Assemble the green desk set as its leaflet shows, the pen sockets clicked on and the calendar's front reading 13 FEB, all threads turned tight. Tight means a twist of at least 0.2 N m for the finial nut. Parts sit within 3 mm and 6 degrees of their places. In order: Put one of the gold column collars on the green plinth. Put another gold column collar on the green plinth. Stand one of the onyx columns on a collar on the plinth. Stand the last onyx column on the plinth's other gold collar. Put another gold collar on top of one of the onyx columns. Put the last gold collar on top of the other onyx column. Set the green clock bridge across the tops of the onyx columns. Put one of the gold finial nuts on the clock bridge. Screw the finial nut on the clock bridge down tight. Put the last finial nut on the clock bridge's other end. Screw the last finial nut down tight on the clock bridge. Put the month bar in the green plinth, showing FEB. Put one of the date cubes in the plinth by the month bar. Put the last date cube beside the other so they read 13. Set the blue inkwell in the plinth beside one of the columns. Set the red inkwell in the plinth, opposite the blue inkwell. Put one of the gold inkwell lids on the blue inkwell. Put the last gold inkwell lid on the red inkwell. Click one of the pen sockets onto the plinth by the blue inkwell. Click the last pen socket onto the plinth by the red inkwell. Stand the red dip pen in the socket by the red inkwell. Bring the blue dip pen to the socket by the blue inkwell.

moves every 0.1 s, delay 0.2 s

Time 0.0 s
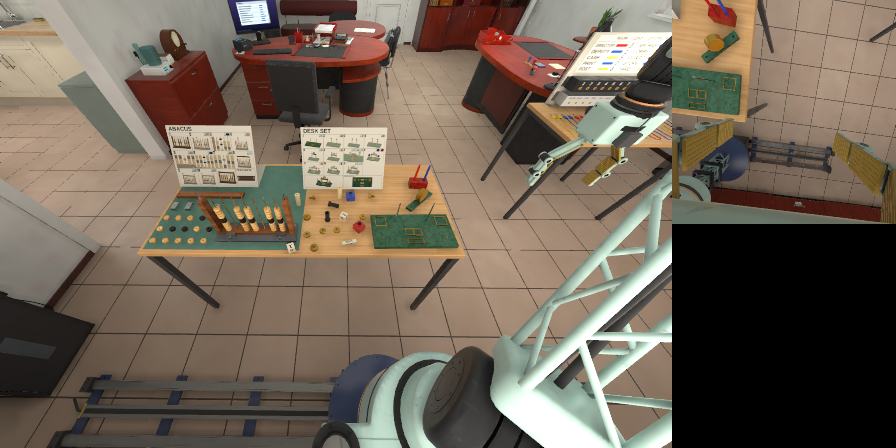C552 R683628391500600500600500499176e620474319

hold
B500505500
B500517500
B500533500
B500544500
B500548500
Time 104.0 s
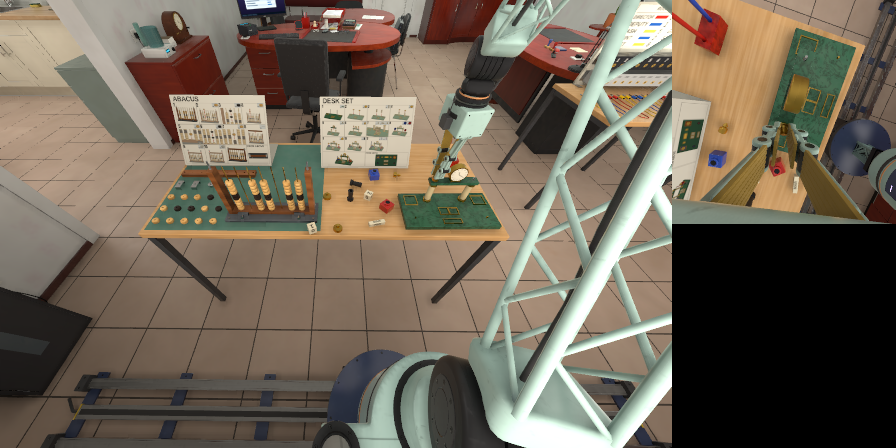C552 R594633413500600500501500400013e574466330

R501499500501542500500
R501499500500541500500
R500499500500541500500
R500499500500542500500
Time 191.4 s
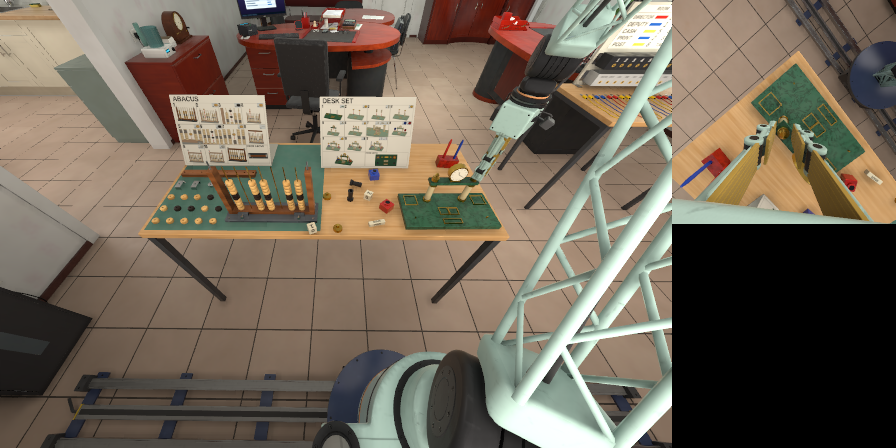C552 R632630411500600500426500433032e594470330

R480458494499489500500
R468474491499488500500
R458491489499488500500
R453507487499487501500
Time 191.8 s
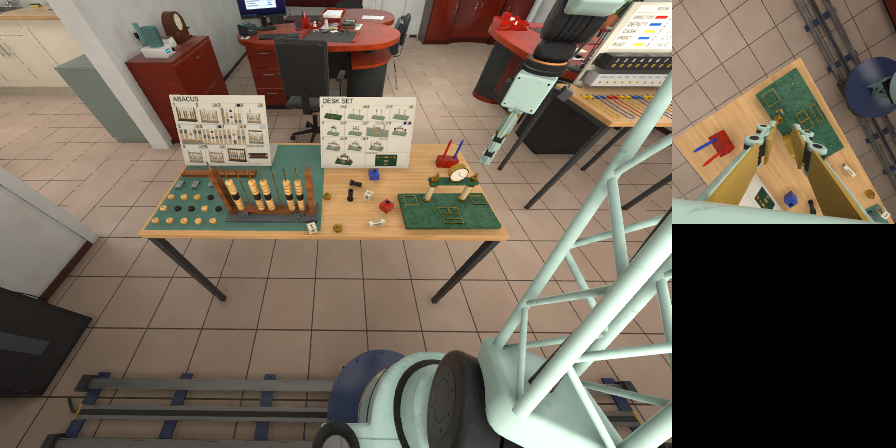C552 R626611409501600501437501423032e587462319

R452516486499487501500
R452522486499487501500
R452523487499487501500
R453523487499487502500
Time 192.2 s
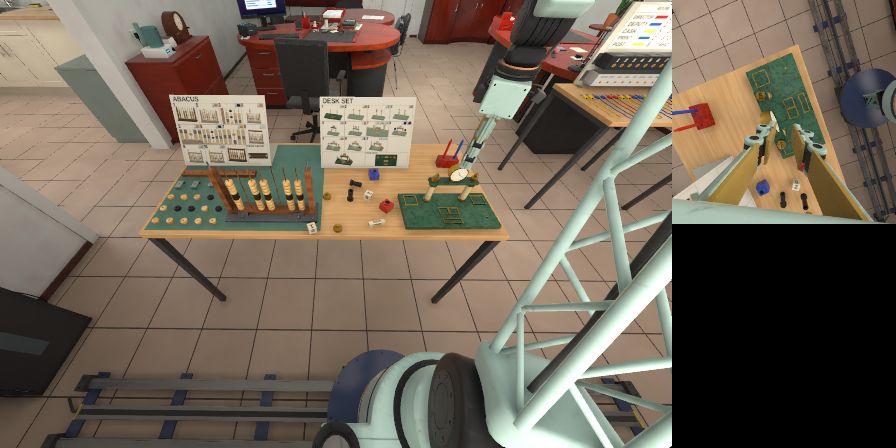C552 R604616403502600501455501411032e575458315

R453523487499487502500
R453523486500487502500
R452523486500486502500
R453523486500487502500
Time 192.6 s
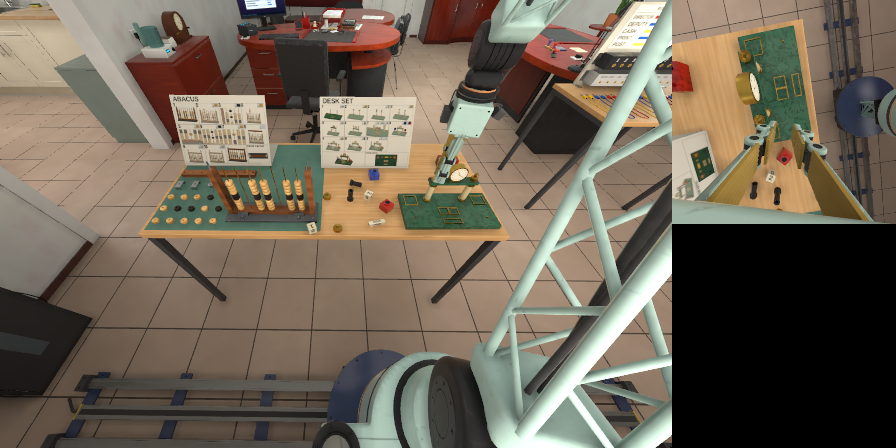C552 R584626397502600500473501404032e567457316

R453523487499487502500
R453523486499487502500
R453525487500487502500
R455528488500487502500
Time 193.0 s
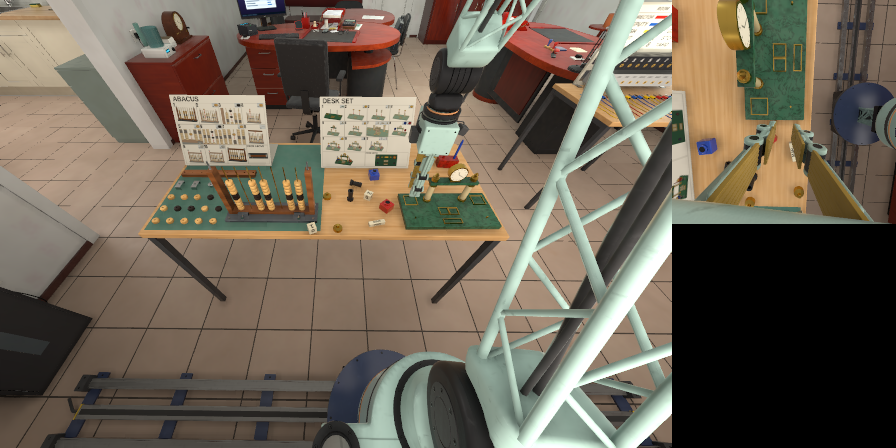C552 R566635393502600500490500400032e560458318

R458531488500487502500
R464535490500487502500
R472536492500488502500
R483532495499491502500
